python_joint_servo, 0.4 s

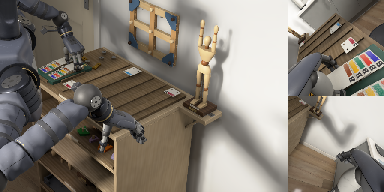R joints 108 108 -83 137 -83 73 -169, 341 -360 257, 0 0 -100, 94 34 0, 96, tips 15 -12 123, 21 106 124, 4 106 125, -13 107 122, -28 104 102. L joints 60 109 -92 100 139 -54 -97, 288 511 51, 0 0 -100, -49 87 0, 51, tips 14 -12 124, 24 -78 125, 7 -78 125, -10 -43 55, -22 -41 51. Torso joints 644. Base. Camera 126 -1453 1109, 21 82 -53, 97 -23 4
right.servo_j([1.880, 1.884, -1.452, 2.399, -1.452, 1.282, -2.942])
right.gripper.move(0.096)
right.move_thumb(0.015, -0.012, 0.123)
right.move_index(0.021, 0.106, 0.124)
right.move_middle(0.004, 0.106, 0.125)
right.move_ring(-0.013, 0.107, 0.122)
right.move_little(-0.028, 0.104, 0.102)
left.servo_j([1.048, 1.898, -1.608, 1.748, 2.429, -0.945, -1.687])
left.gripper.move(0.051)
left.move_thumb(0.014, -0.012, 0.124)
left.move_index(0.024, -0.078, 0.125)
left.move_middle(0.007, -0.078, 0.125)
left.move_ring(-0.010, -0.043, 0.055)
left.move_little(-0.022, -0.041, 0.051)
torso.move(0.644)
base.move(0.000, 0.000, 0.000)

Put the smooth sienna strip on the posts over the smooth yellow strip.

left.servo_j([1.048, 1.898, -1.604, 1.746, 2.428, -0.950, -1.686])
left.move_thumb(0.014, -0.011, 0.124)
left.move_index(0.024, -0.079, 0.125)
left.move_middle(0.007, -0.079, 0.126)
left.move_ring(-0.010, -0.043, 0.056)
